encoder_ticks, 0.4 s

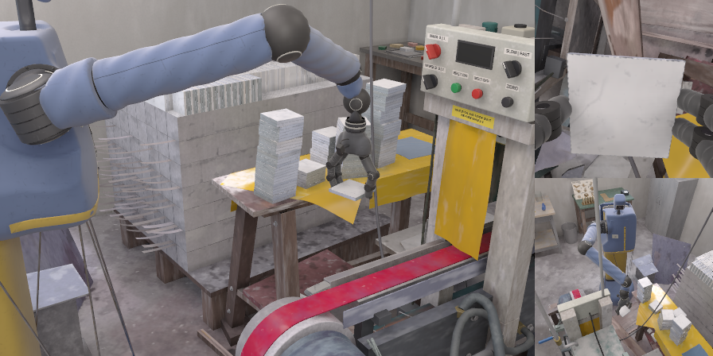R joints 109 17 -126 80 -63 23 33, 905 -96 936, 0 0 -100, -50 87 0, 94, tips 0 -60 177, 15 57 178, -15 57 178. Torso joints 683. Base. Camera 220 -1607 1655, 25 89 -39, 96 -27 -1
3294,2237,619,2956,1327,2311,2424,94,0,-60,177,15,57,178,-15,57,178,683,0,0,2048

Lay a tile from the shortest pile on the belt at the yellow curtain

3286,2334,630,2978,1300,2285,2394,79,0,-40,176,15,41,177,-15,41,177,684,0,0,2048
